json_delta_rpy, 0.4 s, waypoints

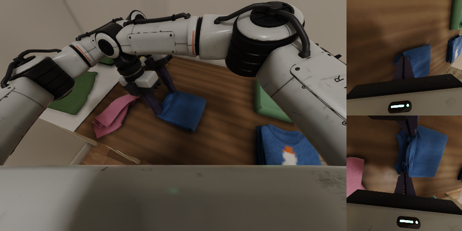R 398 64 37, -15 -31 -94, -41 -84 34, 3. L 520 7 37, -29 -45 -85, -36 -77 53, 4. Base. Head 0 58. Camera 139 0 423, 53 0 -85, 0 -100 0

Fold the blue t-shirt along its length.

{"right": {"position": {"x": 1.4, "y": 1.9, "z": -1.3}, "grip": 0.11}, "left": {"position": {"x": 1.1, "y": 1.3, "z": -1.0}, "rotation": {"roll": 0.1, "pitch": 0.0, "yaw": 0.3}, "grip": 0.11}}
